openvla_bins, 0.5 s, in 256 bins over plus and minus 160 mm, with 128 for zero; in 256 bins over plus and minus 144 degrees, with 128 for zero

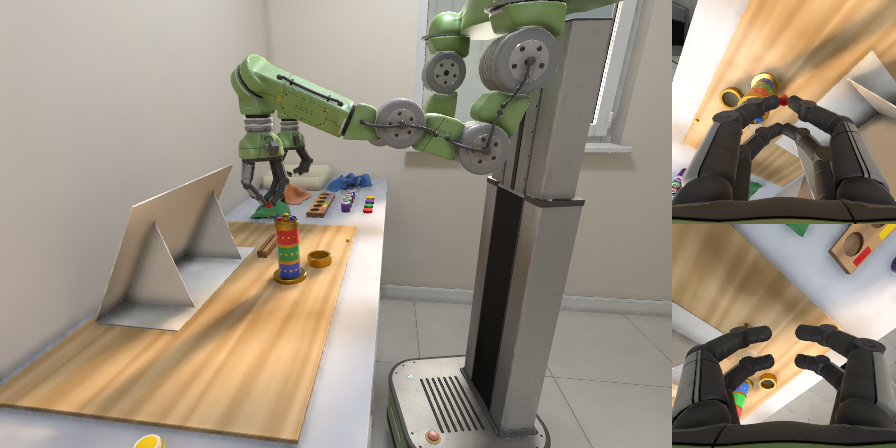R -145 -163 1214, 2 94 34, 84 -20 50, 22, tips 18 -19 130, 18 19 130, -18 19 130, -18 -19 131. L -160 -57 820, 2 94 34, -88 18 -44, 7, tips 18 11 146, 18 -12 147, -18 -7 146, -18 5 146. Base. Camera 1260, -2 -94 -34

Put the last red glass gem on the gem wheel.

128 128 129 128 128 128 45 128 128 128 128 128 128 128 128 128 128 128 128 128 128 129 128 128 128 0 128 128 128 128 128 128 128 128 128 128 128 128 115 35 134
